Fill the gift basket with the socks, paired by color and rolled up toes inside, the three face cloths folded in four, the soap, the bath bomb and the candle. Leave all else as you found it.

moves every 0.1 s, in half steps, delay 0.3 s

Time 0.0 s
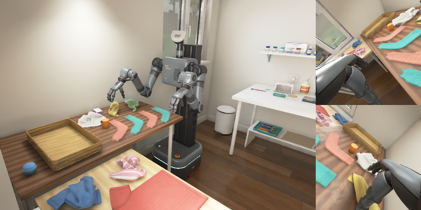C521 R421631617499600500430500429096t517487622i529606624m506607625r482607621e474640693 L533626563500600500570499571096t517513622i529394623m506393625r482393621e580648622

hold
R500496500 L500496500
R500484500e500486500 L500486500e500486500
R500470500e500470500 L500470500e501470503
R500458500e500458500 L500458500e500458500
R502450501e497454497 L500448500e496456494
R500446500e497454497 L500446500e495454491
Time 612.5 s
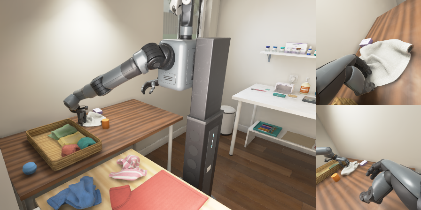C521 R479618627466564431410499544050t517514624i527580625m506581625r484581621e600565625 L370659563500600500505500400025t517473624i525432625m506432624r486433621e429569490

Lt502486497i499508498m500503499
L501508498t502487496i499508498m500504499r500503500
L501506498500500500500t501491497
Lm500503500r500502500
L500506496t500499500m500501500
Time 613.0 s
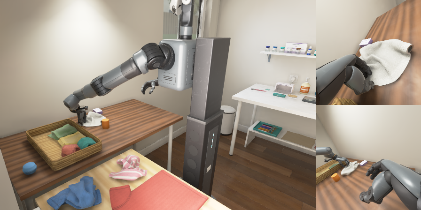C521 R479618627466564431410499544050t517514624i527580625m506581625r484581621e600565625 L370659563500600500504500400010t518464622i525438624m506435624r486438621e430570491

Lt500501501i500501500r500502500
Lt499503502i500500501
Lt499504502i500499501m500499501
L501508496t500501501i500501500m500500501r500502500
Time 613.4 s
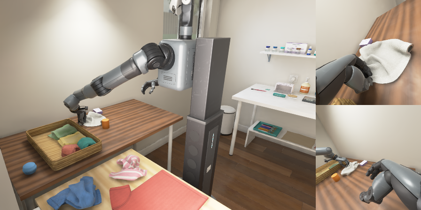C521 R479618627466564431410499544050t517514624i527580625m506581625r484581621e600565625 L370659563500600500504500400003t518459620i525440623m506438623r486440621e430570490

Lt500501501
Lt500499500m500501500
L500508494r500501500
Lt500495499i500503500m500502500
Lt501493498i500505499m500503500
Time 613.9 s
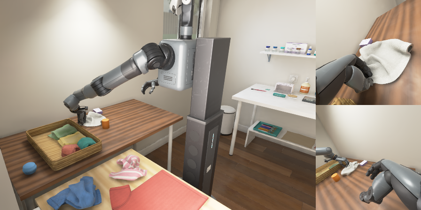C521 R479618627466564431410499544050t517514624i527580625m506581625r484581621e600565625 L370659563499600500504500400005t517461622i525441623m506438624r486442621e430570490

L500508494t501493498r500501500
Lt501493497i500506498m500503499r500502500
L500508494
hold
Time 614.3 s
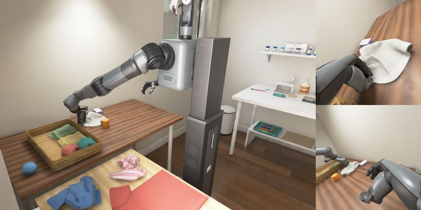C521 R479618627466564431410499544050t517514624i527580625m506581625r484581621e600565625 L370659562500600500504500400001t517459622i525442624m506441623r487443621e430570490

L500506494m500502500
L502508494t501493498
hold
hold
Lr500501500
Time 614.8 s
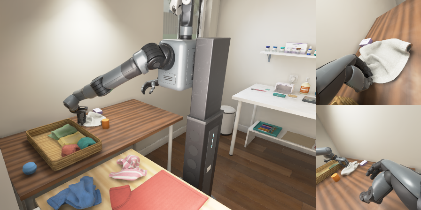C521 R479618627466564431410499544050t517514624i527580625m506581625r484581621e600565625 L370659562500600500505500400000t517459621i525442624m506442623r487445621e430570489

hold
Li499506498
Lt501493497
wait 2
L503494499
L503480499
L502472501
L501468503
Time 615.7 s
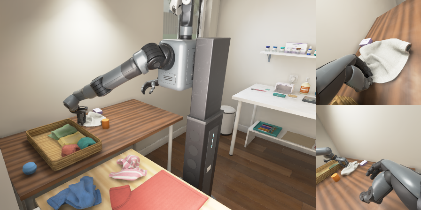C521 R479618627466564431410499544050t517514624i527580625m506581625r484581621e600565625 L370659562499600500505500400000t517459621i525442624m506442623r487446621e430570489

L501468503501500498500
L502466505
L505462509
L506456511
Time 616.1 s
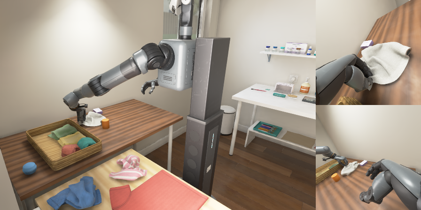C521 R479618627466564431410499544050t517514624i527580625m506581625r484581621e600565625 L370653562500600500505500400000t517459621i525442624m506443623r487446621e428567484

L508454512498502499500
L509454514
L509454516
L509454514
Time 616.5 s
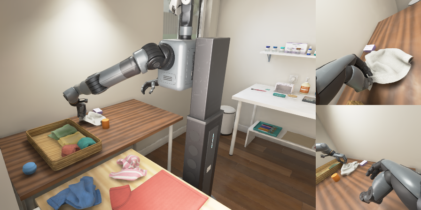C521 R478618627466564431410500544050t517514624i527580625m506581625r484581621e600565625 L371646563501600500505500400000t517459621i525442624m506443623r487446621e427564481

L510454513e493478486
L510454513500502500500e490474492
L514450519500504500500
L519448523498506499500
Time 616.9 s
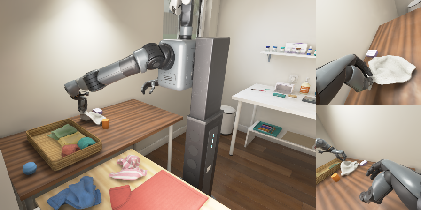C521 R479618627466564431410500544050t517514624i527580625m506581625r484581621e600565625 L373635567501600499504499400000t517459621i525442624m506443623r487446621e425559477

L522446521496506499500
L524446522494506500500
L522446521494508500500
L522448521496508500500
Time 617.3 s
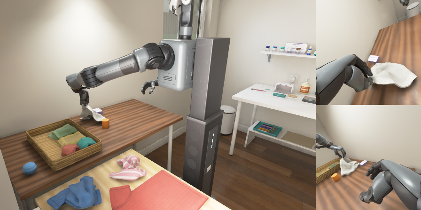C521 R479618627466564431410499544050t517514624i527580625m506581625r484581621e600565625 L376624571500600498501498400000t517459621i525442624m506443623r487446621e423554477

L524454520496506500500
L526462517496506500500
L528464517496508499500
L528466517496508499500
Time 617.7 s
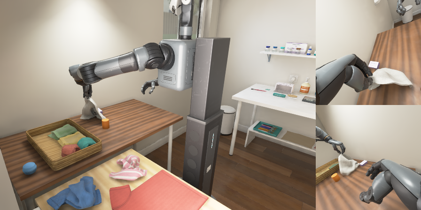C521 R479618627466564431410499544050t517514624i527580625m506581625r484581621e600565625 L381614575500600495496495400000t518459621i525442624m506443623r487446621e422550478

L528466517496508500500
L526468517496508500500
L515480510
L506492502498502499500
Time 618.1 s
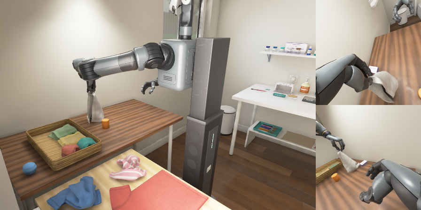C521 R479618627466564431410499544050t517514624i527580625m506581625r484581621e600565625 L387605579500600491490491401000t518459621i525442624m506443623r487446621e421547480

L501500498
hold
hold
hold
